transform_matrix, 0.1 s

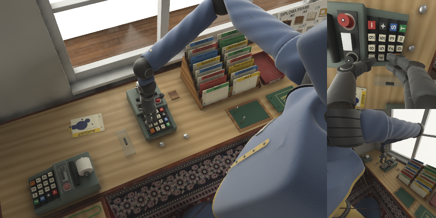R 658 -129 112, 1 0 -100, -87 49 -1, 27, tips 0 -26 178, 15 23 178, -15 23 178. Base. Camera 177 454 1357, 30 -45 -84, -80 -60 3
matrix: -0.488 -0.873 0.006 0.658 -0.873 0.488 -0.004 -0.129 0.000 -0.007 -1.000 0.112; gripper: 0.027; thumb: 0.000 -0.026 0.178; index: 0.015 0.023 0.178; middle: -0.015 0.023 0.178
base: 0.000 0.000 0.000

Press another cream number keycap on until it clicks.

matrix: -0.486 -0.874 0.000 0.642 -0.874 0.486 0.001 -0.121 -0.001 0.001 -1.000 0.111; gripper: 0.026; thumb: 0.000 -0.026 0.177; index: 0.015 0.024 0.178
base: 0.000 0.000 -0.001
